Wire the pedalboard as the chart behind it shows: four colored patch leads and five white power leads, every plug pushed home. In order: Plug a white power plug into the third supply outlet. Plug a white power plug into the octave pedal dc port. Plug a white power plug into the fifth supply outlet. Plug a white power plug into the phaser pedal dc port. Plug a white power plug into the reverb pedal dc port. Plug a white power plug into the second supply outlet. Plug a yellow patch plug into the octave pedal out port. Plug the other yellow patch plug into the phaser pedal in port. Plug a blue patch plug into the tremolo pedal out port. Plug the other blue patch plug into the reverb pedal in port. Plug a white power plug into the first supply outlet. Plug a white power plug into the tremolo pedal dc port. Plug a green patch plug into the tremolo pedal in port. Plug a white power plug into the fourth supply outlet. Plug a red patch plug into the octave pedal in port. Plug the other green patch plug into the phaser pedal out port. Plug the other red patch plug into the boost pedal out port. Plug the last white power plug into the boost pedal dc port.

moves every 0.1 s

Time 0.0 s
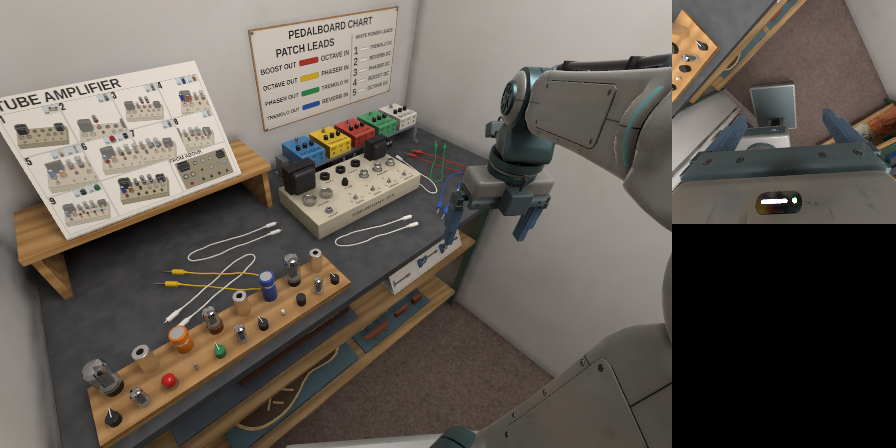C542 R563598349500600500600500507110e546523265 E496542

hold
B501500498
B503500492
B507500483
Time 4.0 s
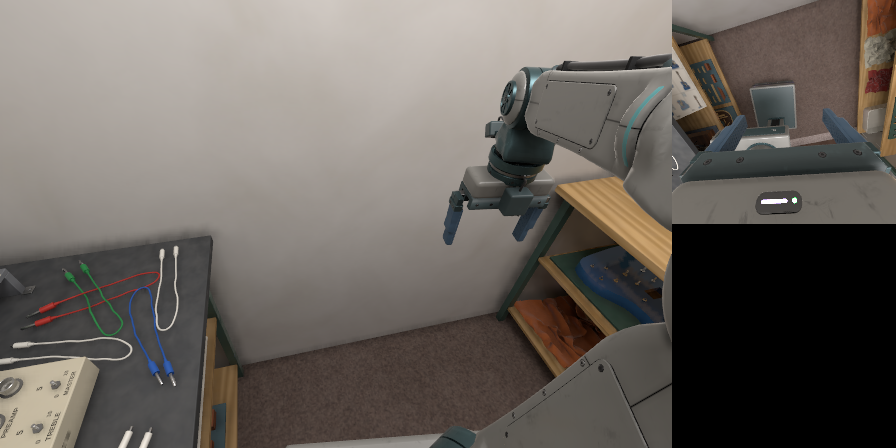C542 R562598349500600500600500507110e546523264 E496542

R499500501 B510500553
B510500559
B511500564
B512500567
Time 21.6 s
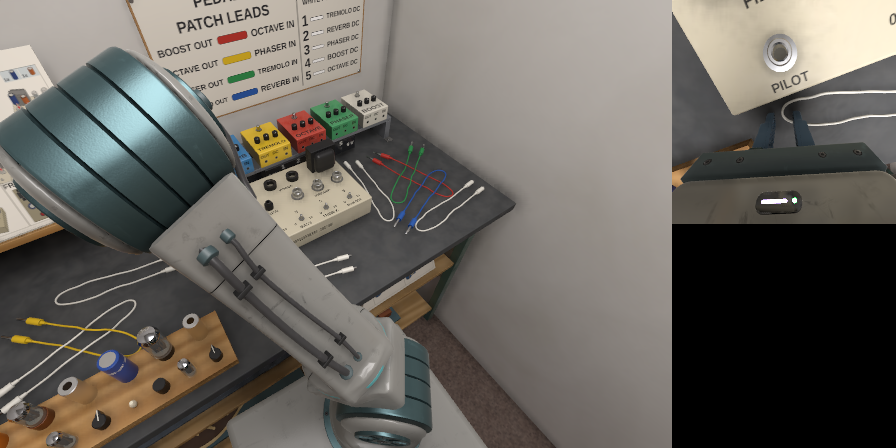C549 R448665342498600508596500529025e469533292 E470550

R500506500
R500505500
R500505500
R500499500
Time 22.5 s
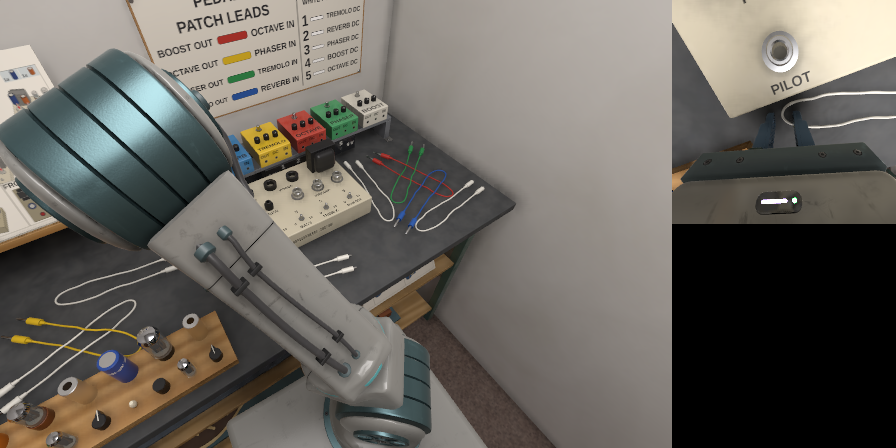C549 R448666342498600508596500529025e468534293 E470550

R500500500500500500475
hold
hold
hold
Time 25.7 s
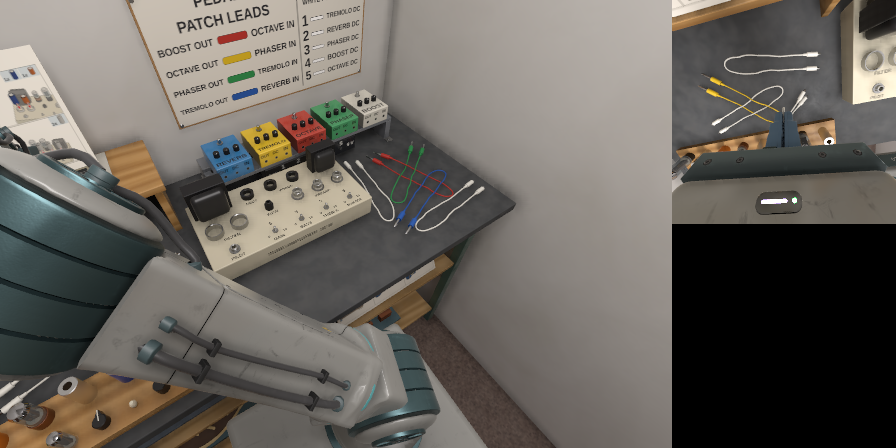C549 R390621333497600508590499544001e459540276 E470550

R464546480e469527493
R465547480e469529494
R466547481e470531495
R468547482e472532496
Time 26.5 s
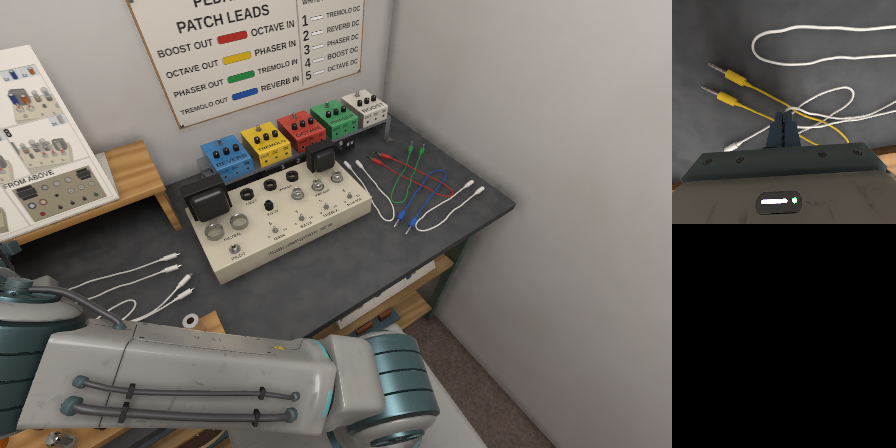C549 R364658318497600508590499545001e435565272 E470550

R490520494e491515500
R493514496500500501519e494510500
R496507498e497505500
Re499501500
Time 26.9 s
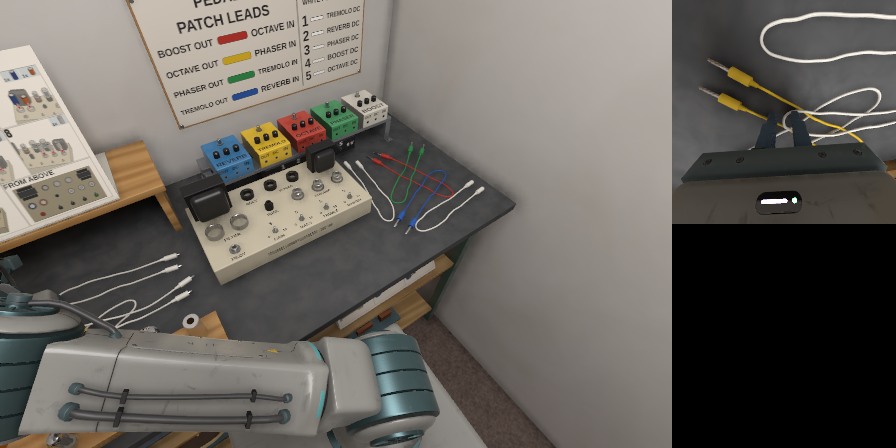C549 R361665316497600508590500545020e432570272 E470550

R500499500
hold
R500498500
R500497500
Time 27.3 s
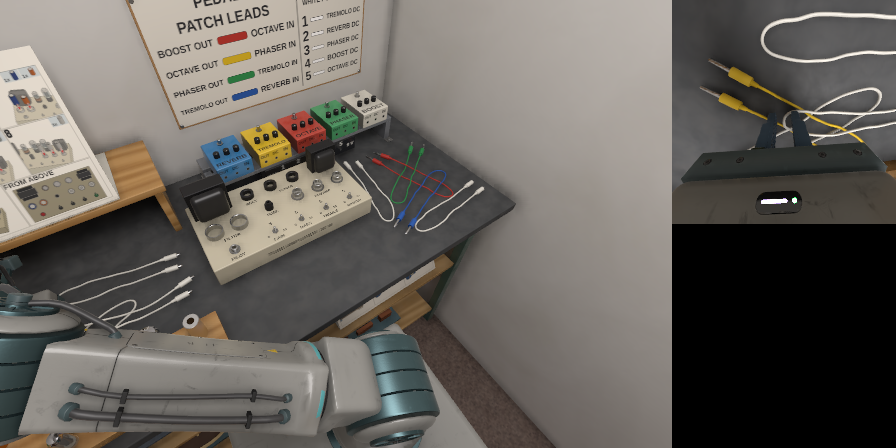C549 R361664316496600508590500545020e433570272 E470550

R500492500
R500488500
R500491500
hold
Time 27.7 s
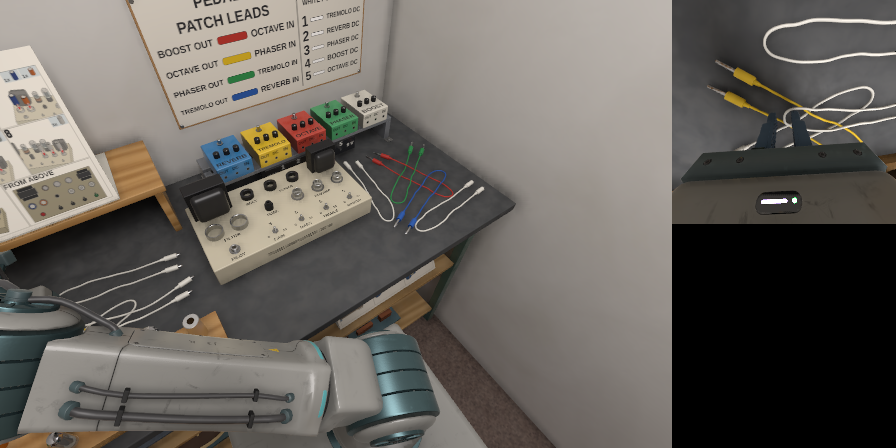C549 R361661316496600508590500545020e433568272 E470550

hold
R501490501
R504480504500501500503
R513475513499503500500
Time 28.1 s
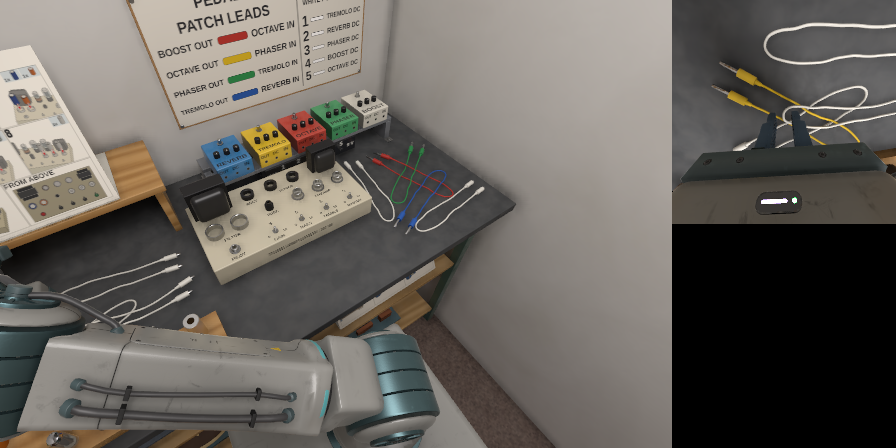C549 R361657317496600508590500544023e435566272 E470550

R523474523499505500516
R532473533499509499500e516478508
R538474537500512499511
R539476539499514499500
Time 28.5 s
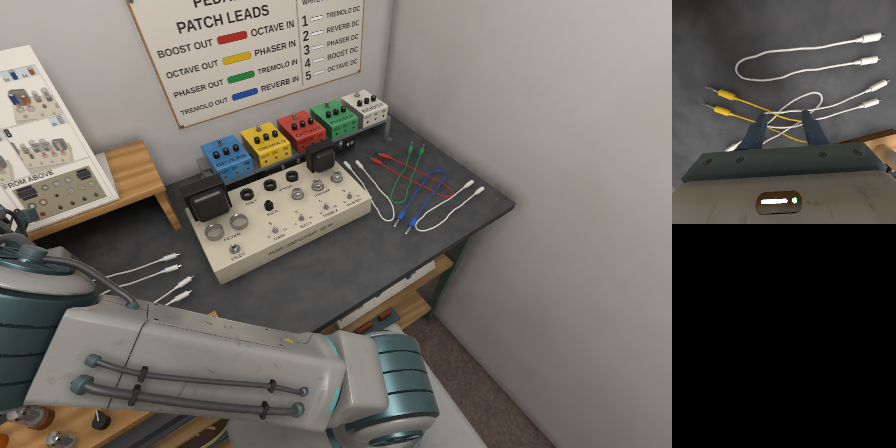C549 R374645330498600507595500533050e442556276 E470550

R540476541499516500500
R541478541499517500500
R541480540499518499500e512488513
R541481541499520499500e509492514
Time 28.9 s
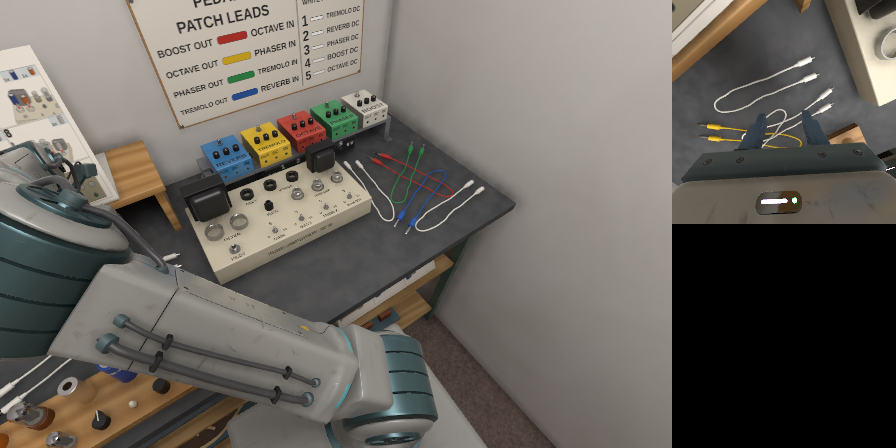C549 R392635348499600506600500508050e448548282 E470550

R540482541499521500500e509492516
R542483542499521500500e508493518
R542484542499521500500
R541486542499521500500
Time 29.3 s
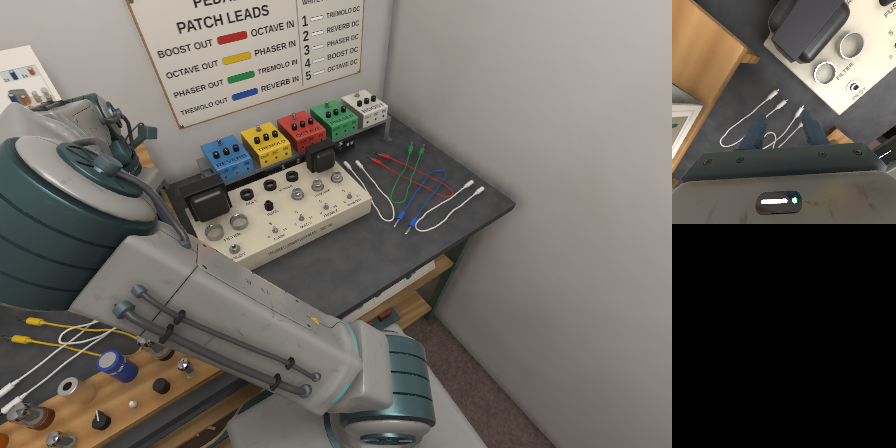C549 R410628366501600504597500476050e452545290 E470550

R542487542498521500500
R542489543499521500500
R542492543499520500500e502506526
R543495542499519500500e501508529
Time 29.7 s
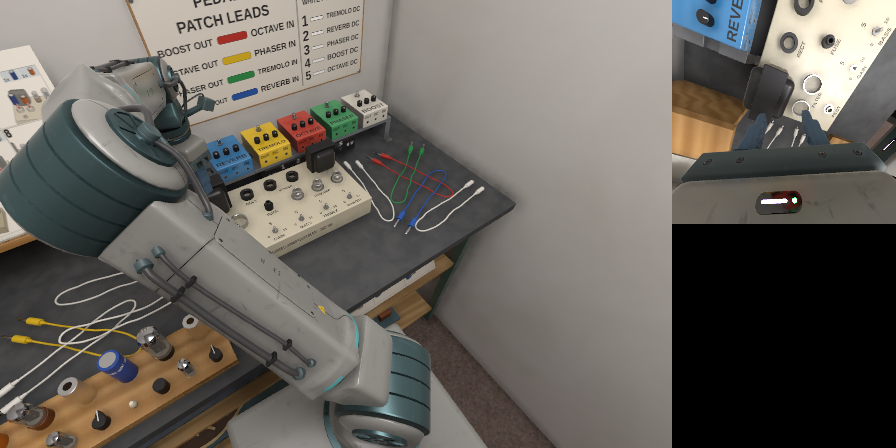C549 R428623384501600501585500447050e454546301 E470550

R543498543499518500500e503509532
R543504543500517501500e504511535
R541510542500515501500
R536519537500513500500
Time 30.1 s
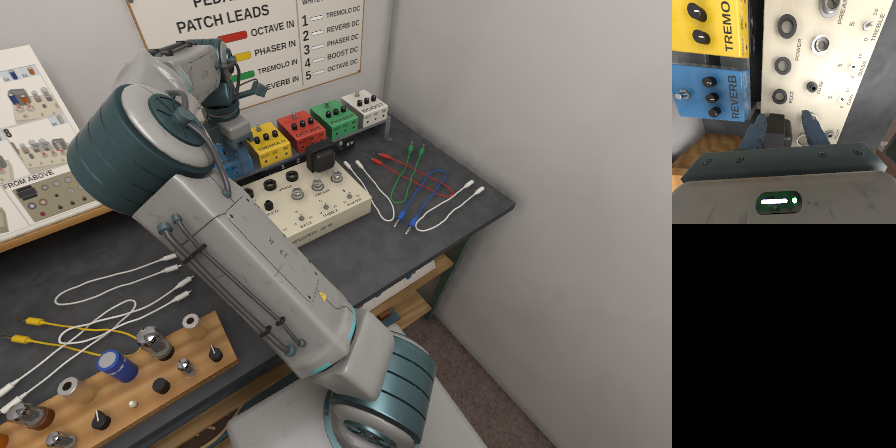C549 R447624403501600500568499427050e456551316 E470550

R529526530500510500500
R520530520500507500500
R511531511500505501500
R505527504501503500500
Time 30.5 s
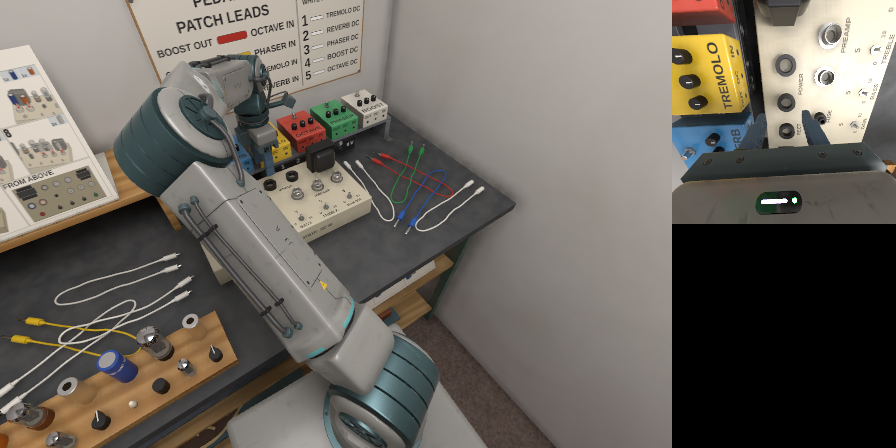C549 R456637412500600499559499419050e457557327 E470550

R502520501501502500500
R501511500
hold
hold
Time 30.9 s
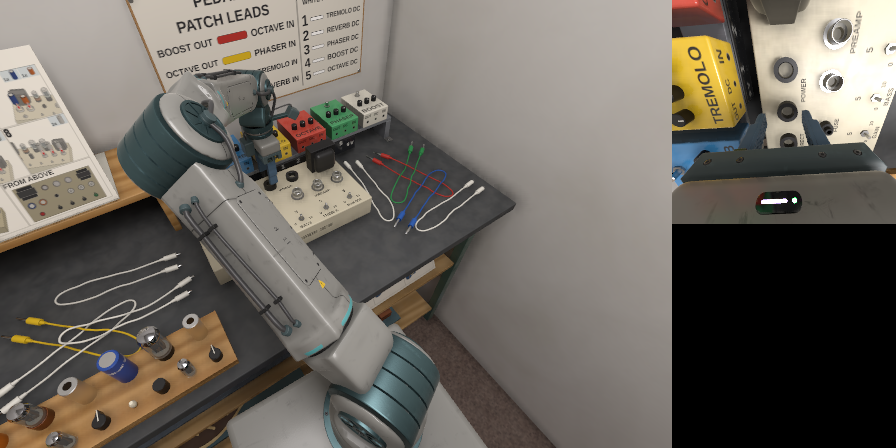C549 R457643413500600500557500418050e456559328 E470550

hold
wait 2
R500502498
R500504497
R500505497
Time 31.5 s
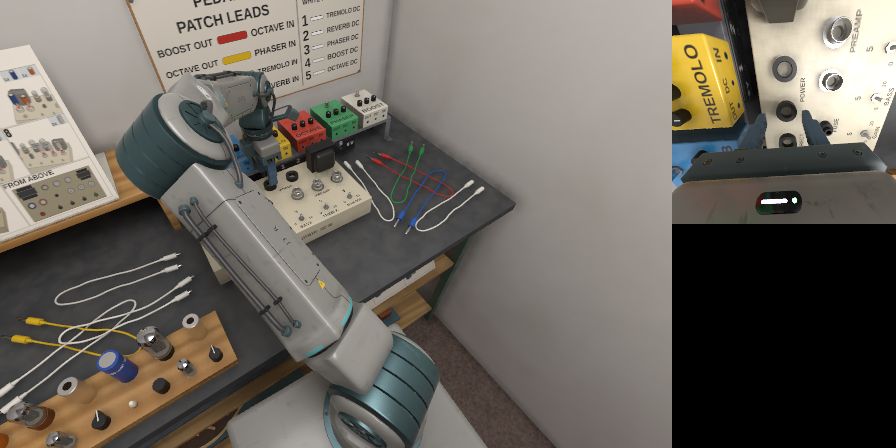C549 R457643412500600500557500418050e455559328 E470550

R500505497
R500505498
R500505499e496504500
R500506500
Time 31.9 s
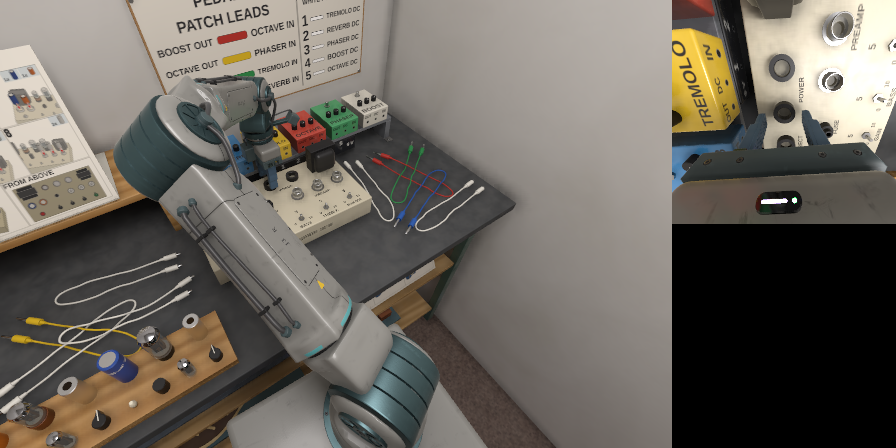C549 R457646411500600500557500418050e454560327 E470550

R500506500
R501506500
R501505500
R500505500
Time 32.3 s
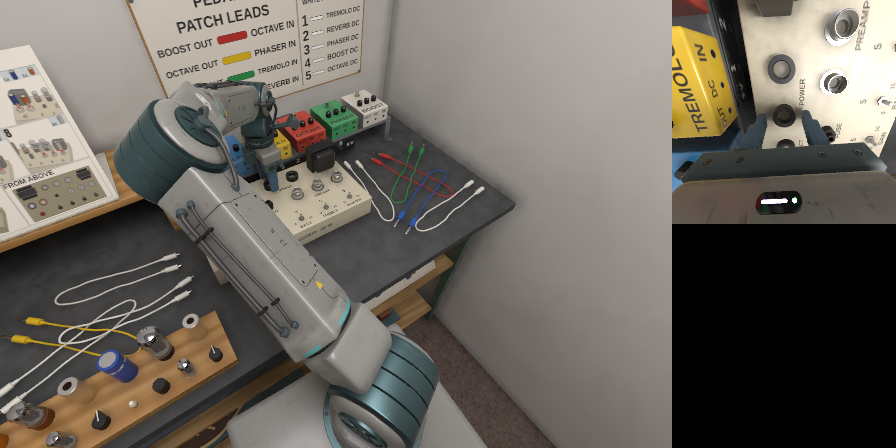C549 R457648411500600500557500418050e454561328 E470550

R500506499
R500506500
R500506500
R500505500
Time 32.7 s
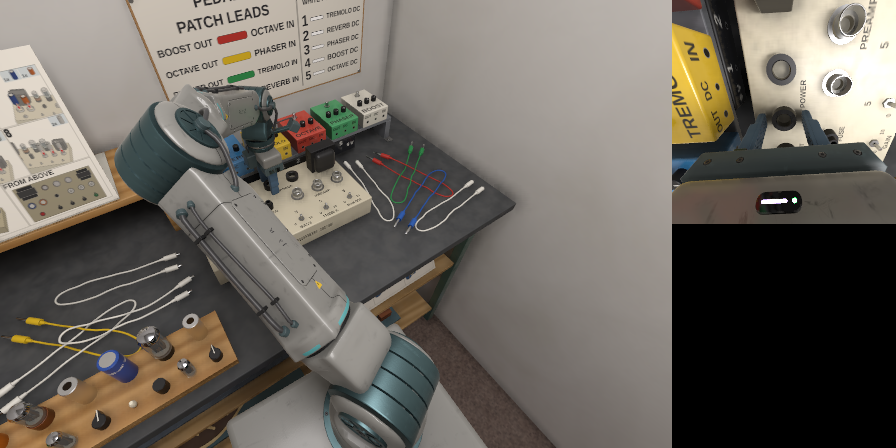C549 R457651411500600500557500418050e453562328 E470550

R500500500
hold
hold
hold
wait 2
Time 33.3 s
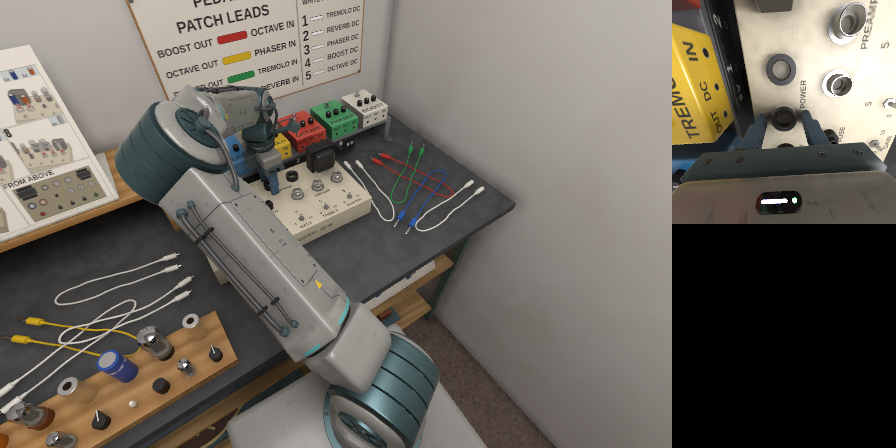C549 R457651411500600500557500418050e454562328 E470550

R500500500500500500460
R500500500500500500460
R500500500500500500460
R500500500500500500490
R500500500500500500490
R500500500500500500490
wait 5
R501500498
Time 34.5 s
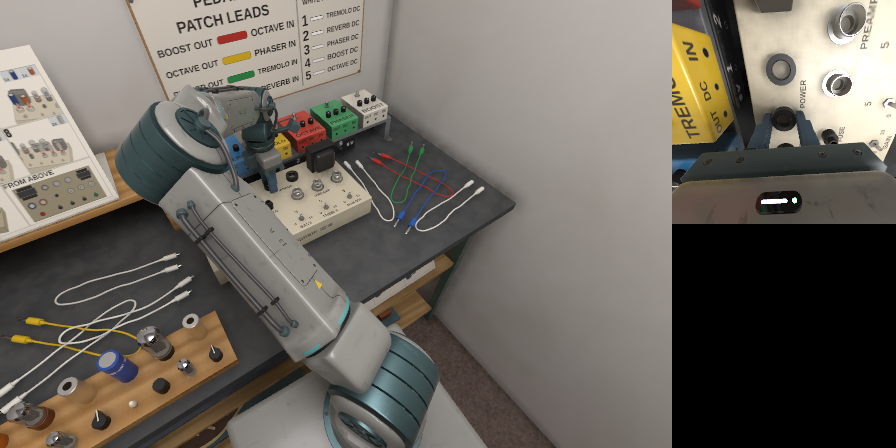C549 R457651411500600500557500418034e454562328 E470550

R502500497
R503500495
R505500492
R506500490
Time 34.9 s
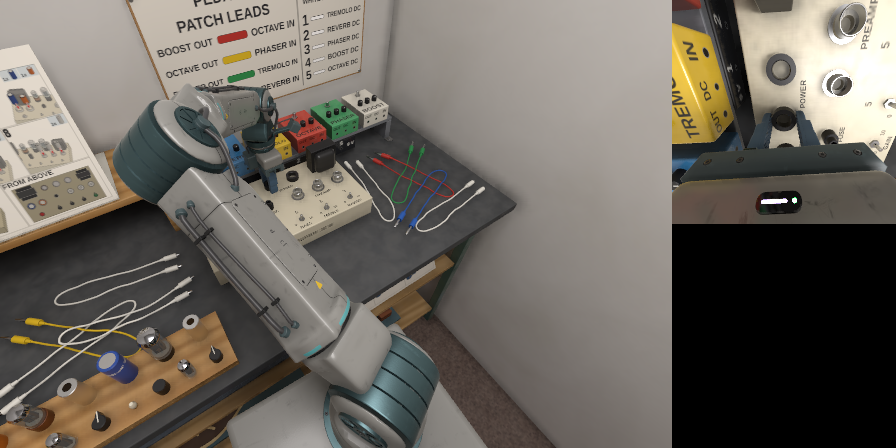C549 R457651410500600500558500418034e454561327 E470550

R507500488
R509500487
R510500485
R501498497500500500500
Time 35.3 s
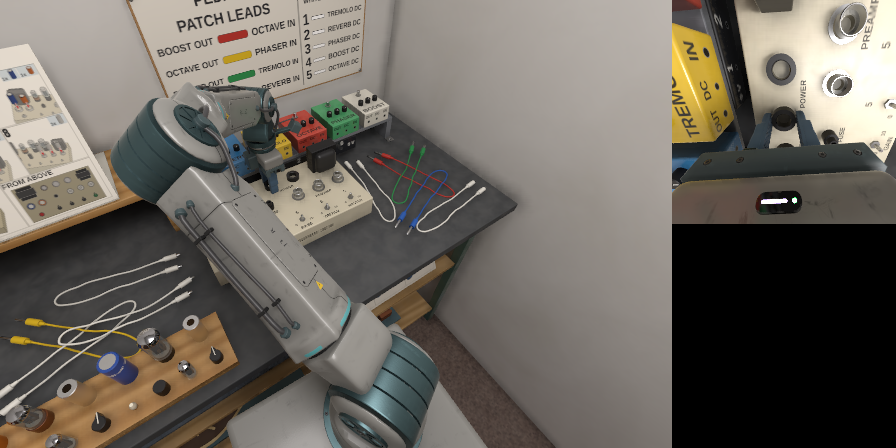C549 R458651410500600501558501418034e455560326 E470550

R502499497
hold
hold
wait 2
R502498496499501500500
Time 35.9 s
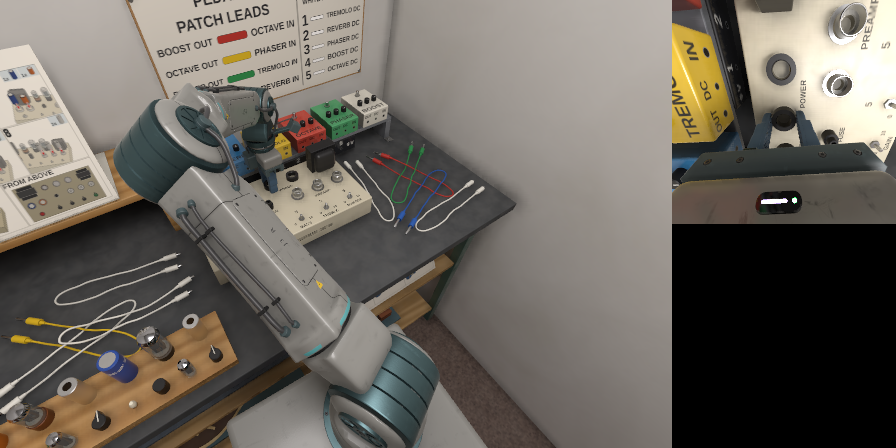C549 R457650411500600501558501418034e454561327 E470550

R502495496
R502493496
R502491496
R502490496
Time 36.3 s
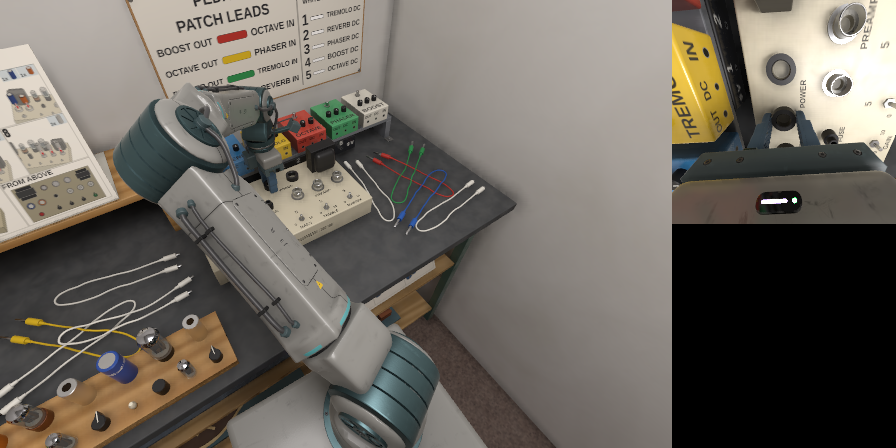C549 R457650410500600500557500418034e454561327 E470550

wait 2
R503488495
R504485494
R505484493
R506483491
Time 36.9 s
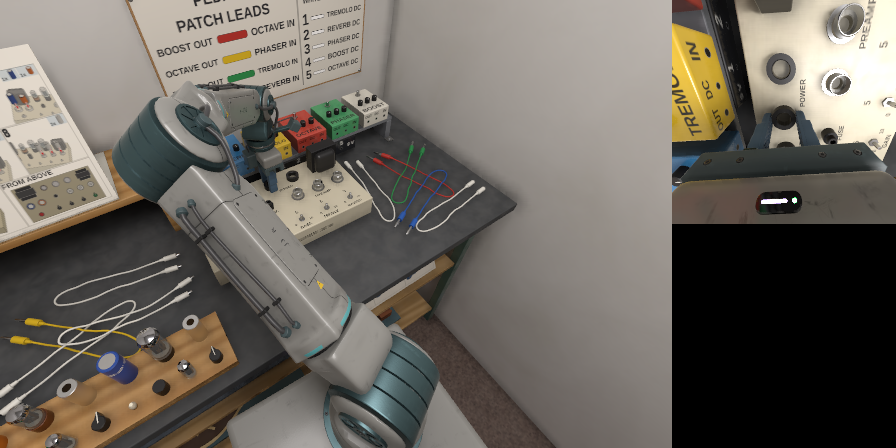C549 R457649410499600501557501418033e455559326 E470550

R507484490
R508486489498500499500
hold
hold
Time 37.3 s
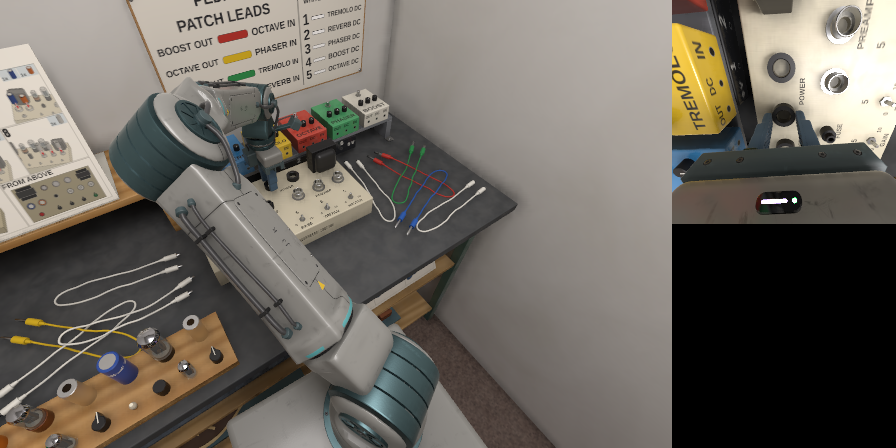C549 R458647409499600501558502418026e456558325 E470550

R506493492498501499490
R500501500499500499476
R499501501500500499500
hold
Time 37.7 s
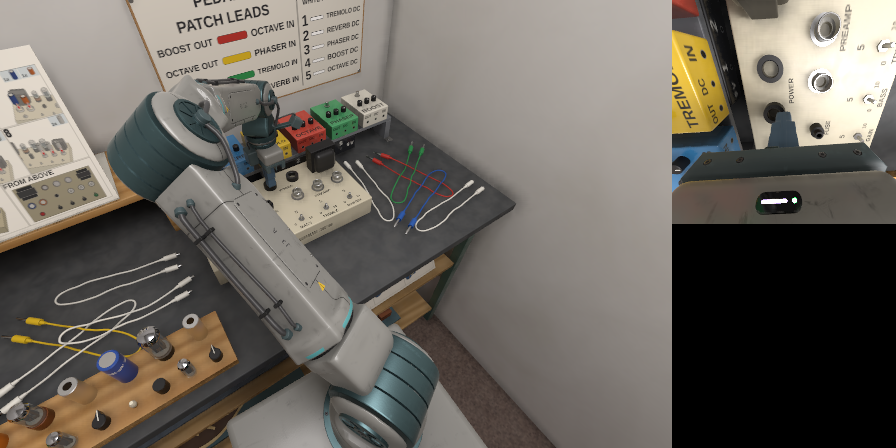C549 R459646408500600500557499418000e455557325 E470550

hold
R500492500500500500509
R501482500500500500526
R503472503
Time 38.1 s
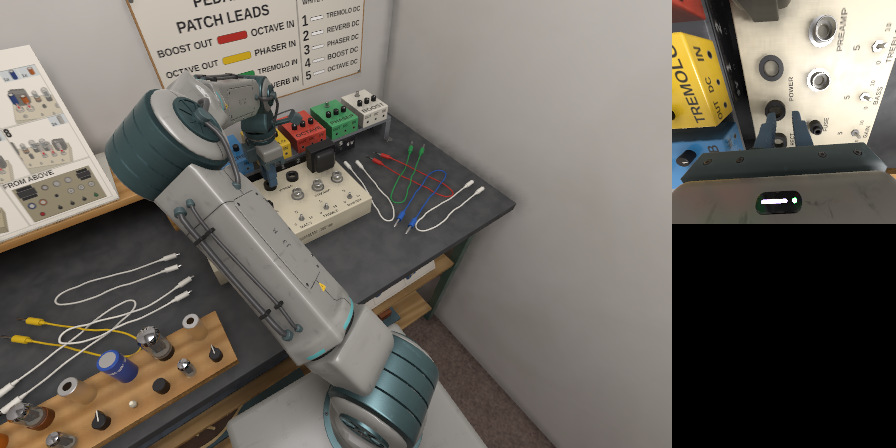C549 R459642408500600500557500418026e456556324 E470550

R508469507500500500517
R521473516
R533481526500500500512
R539491531
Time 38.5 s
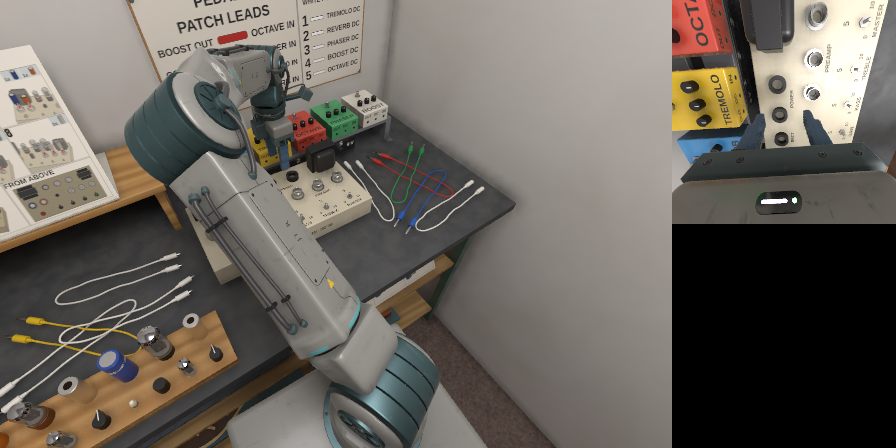C549 R467630415500600500557500418055e462553329 E470550

R539498531500500500508e517512531
R536500528e516513529
R532500526500500500506e516512526
R527500521e515510522
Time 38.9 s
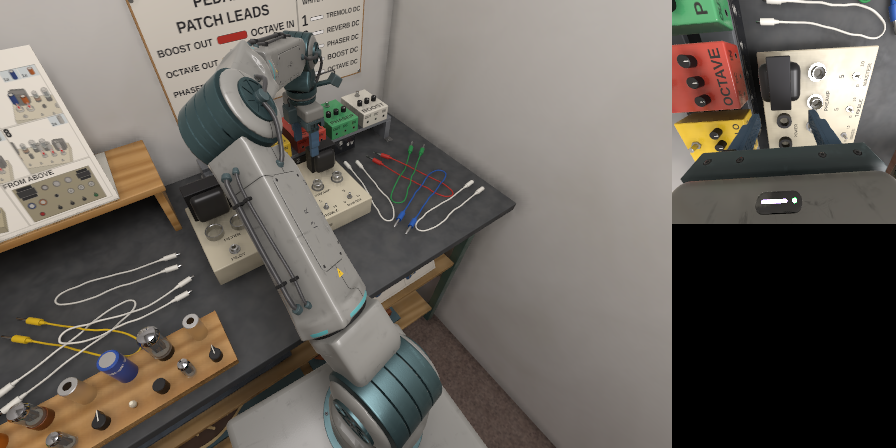C549 R483630427500600500557500418069e470558341 E470550

R522502517500500500503
R516504512
R511505509
R505504504
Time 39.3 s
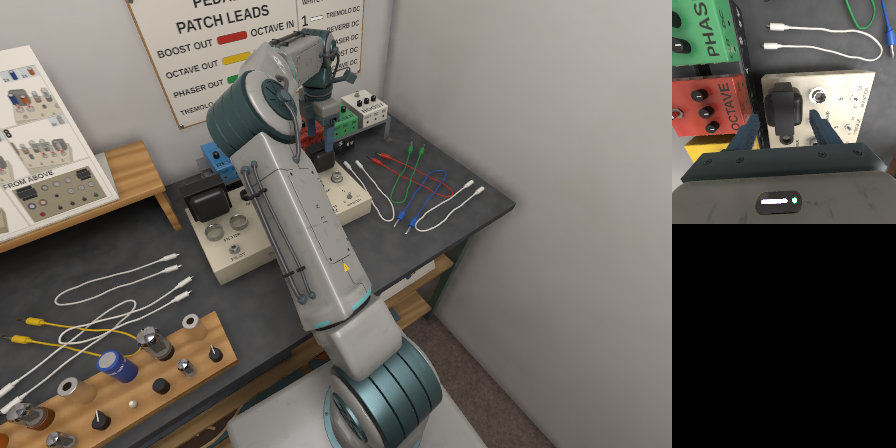C549 R491631433500600499557499418072e474562347 E470550

R501501501
hold
hold
R500507500
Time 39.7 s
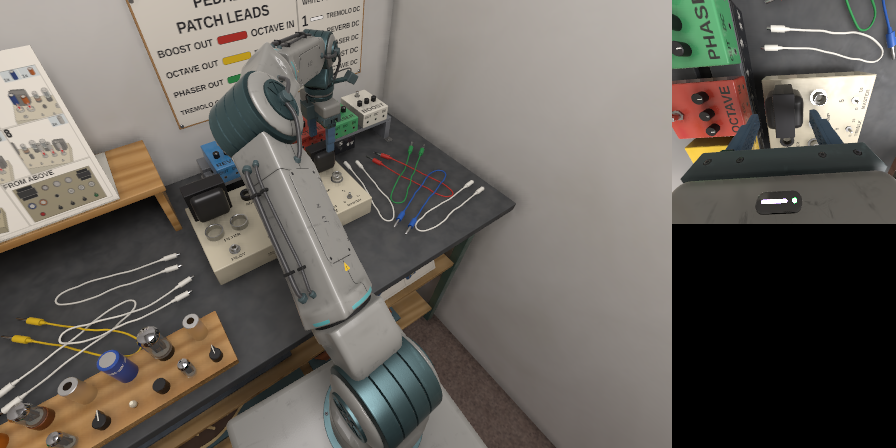C549 R491632433500600500557499418072e474562347 E470550

R500514500
R500520500
R500523500
R501523500501500500500
